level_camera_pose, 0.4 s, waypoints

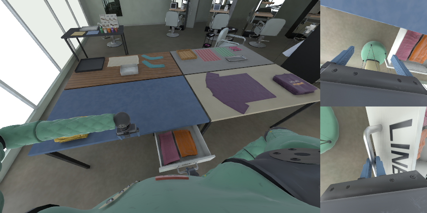R 220 981 150, -12 83 55, -18 -56 81, 14. L -207 699 312, 0 100 0, 98 0 21, 108. Base. Head -12 50. Camera 1671, 0 77 64, 100 0 0
R555745288488583555482444581014 L448675328500600500598500521108 B500500500 E500500

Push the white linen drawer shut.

R547745327488582555482443581007
